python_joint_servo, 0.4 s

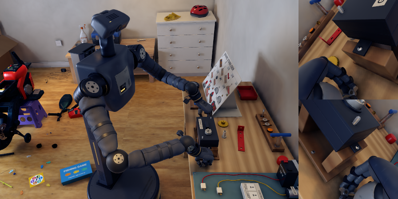R joints 50 32 -65 86 56 -52 1, 578 -81 14, 0 0 -100, 69 73 0, 7, tips 15 35 124, 24 57 125, 6 57 125, -10 42 58, -22 41 52. L joints 11 44 -26 113 28 -66 28, 499 256 15, 0 0 -100, -99 15 0, 6, tips 15 -35 124, 24 -57 126, 6 -54 124, -11 -43 57, -22 -42 51. Torso joints 690. Base. Camera 744 -943 990, -38 74 -56, 90 42 -6
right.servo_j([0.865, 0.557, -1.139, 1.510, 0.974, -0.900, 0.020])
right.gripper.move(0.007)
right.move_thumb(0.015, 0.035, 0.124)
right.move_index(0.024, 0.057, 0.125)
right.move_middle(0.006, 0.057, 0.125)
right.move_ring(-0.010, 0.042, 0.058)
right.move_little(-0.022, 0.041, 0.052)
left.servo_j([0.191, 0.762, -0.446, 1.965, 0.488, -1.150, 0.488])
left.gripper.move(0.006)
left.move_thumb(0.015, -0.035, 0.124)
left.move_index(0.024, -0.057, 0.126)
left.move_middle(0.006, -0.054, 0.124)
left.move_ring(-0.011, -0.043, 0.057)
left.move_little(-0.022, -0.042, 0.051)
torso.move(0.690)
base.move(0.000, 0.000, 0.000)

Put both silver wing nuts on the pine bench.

right.servo_j([0.867, 0.559, -1.138, 1.515, 0.975, -0.905, 0.023])
right.gripper.move(0.015)
right.move_thumb(0.015, 0.031, 0.124)
right.move_index(0.024, 0.062, 0.125)
right.move_middle(0.006, 0.062, 0.125)
right.move_ring(-0.011, 0.042, 0.058)
right.move_little(-0.021, 0.041, 0.053)
left.servo_j([0.192, 0.763, -0.446, 1.968, 0.489, -1.156, 0.489])
left.gripper.move(0.014)
left.move_thumb(0.015, -0.030, 0.125)
left.move_index(0.024, -0.062, 0.126)
left.move_middle(0.006, -0.059, 0.125)
left.move_ring(-0.011, -0.043, 0.056)
left.move_little(-0.021, -0.042, 0.051)
